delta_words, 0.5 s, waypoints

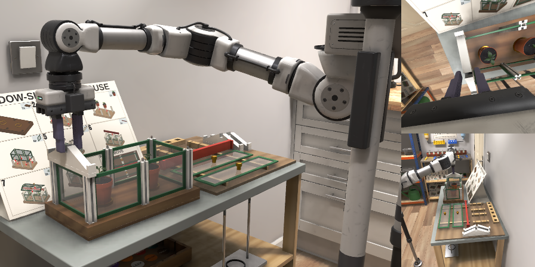R -276 261 921, 0 100 0, 70 0 72, 30. Base. Camera 446, 0 25 97, 100 -1 0

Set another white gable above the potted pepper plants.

R right 25 up 50 away 42 tipaway 0 close 12 B500500500
